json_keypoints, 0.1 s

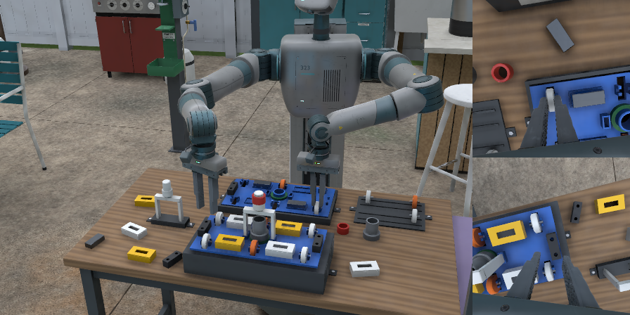R 799 -337 164, 0 0 -100, -54 -84 1, 40. L 580 -14 60, 0 0 -100, -18 -98 0, 13. Base. Camera 2179 -74 994, -89 -11 -44, -11 99 -4
{"right": {"points": [799.4, -336.6, 283.6, 815.3, -311.8, 163.5, 782.9, -362.6, 163.8]}, "left": {"points": [580.5, -14.8, 180.0, 577.5, -30.5, 60.0, 583.4, 1.6, 60.1]}, "base": [0.0, 0.0, 0.000]}

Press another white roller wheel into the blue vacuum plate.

{"right": {"points": [798.8, -336.6, 284.1, 814.7, -311.8, 163.9, 782.3, -362.6, 164.2]}, "left": {"points": [579.6, -14.5, 164.6, 577.7, -24.2, 44.6, 581.3, -4.6, 44.6]}}
